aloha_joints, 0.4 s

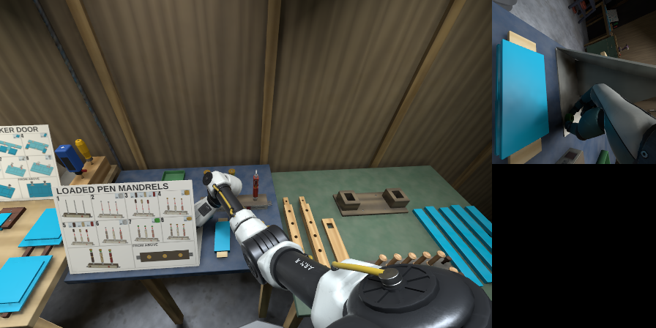R joints 36 6 50 49 -79 -123, 568 -162 818, 42 11 -90, -25 97 0, 5, tips 15 31 125, 16 58 126, 7 44 74, -10 40 65, -21 39 59. Torso joints 447. Base. Head -33 41. Camera 62 -49 1557, 63 -41 -66, -55 -84 0
[0.634, 0.099, 0.877, 0.847, -1.385, -2.143, 0.05, 0.015, 0.031, 0.125, 0.016, 0.058, 0.126, 0.007, 0.044, 0.074, -0.010, 0.040, 0.065, -0.021, 0.039, 0.059, 0.447, 0.000, 0.000, 0.000, -0.579, 0.724]

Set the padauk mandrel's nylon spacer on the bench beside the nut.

[0.615, 0.102, 0.947, 0.845, -1.420, -2.105, 0.00, 0.016, 0.040, 0.123, 0.017, 0.052, 0.123, 0.007, 0.044, 0.069, -0.010, 0.040, 0.061, -0.020, 0.039, 0.055, 0.447, 0.000, 0.000, 0.000, -0.577, 0.724]
